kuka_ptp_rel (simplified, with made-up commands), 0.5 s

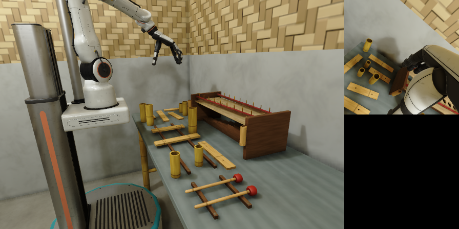R joints -37 -13 120 -44 54 39, 482 241 395, 0 0 -100, 100 0 0, 136, tips 21 -15 175, 30 148 177, 6 149 178, -18 150 173, -40 147 146. Torso joints 517. Base. Camera 111 -1031 434, 28 91 -29, 95 -31 -4

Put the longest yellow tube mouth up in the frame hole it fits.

PTP_REL {A1 0.03, A2 0.08, A3 0.19, A4 -0.03, A5 -0.30, A6 0.25}
SET_torso({t1 -43.0})
